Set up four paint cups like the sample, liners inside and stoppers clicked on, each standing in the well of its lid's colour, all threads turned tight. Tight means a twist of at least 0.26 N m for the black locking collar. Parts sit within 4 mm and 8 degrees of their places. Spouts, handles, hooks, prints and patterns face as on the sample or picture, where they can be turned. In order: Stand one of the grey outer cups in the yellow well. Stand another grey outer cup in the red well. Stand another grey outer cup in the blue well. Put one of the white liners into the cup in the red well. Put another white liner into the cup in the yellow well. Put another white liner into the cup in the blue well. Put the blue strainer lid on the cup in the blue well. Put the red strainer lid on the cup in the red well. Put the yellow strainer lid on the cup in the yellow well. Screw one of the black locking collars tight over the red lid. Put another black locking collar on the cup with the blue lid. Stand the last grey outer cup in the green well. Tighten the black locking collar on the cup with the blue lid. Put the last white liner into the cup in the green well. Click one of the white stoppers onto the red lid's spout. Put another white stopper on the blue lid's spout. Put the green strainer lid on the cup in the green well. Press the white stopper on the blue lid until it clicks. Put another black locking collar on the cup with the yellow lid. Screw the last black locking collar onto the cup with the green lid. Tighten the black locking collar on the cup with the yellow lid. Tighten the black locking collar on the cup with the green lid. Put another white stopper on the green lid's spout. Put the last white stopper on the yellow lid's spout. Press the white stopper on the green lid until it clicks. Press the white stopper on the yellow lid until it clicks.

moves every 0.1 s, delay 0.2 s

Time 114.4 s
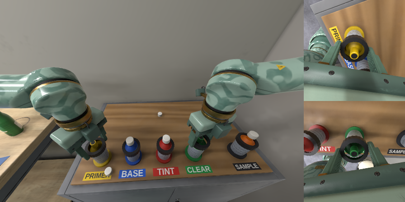C538 R540581295500600499595500531058e609512280 L454584291500600500546500589059e384523274

L499500500
hold
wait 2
R500502500
R500505500
R500505500
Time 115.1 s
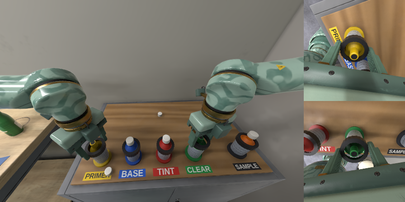C538 R540581295500600499595500531058e609512280 L453585291500600500546500589059e384523274

R500503500
hold
R500501499
hold
hold
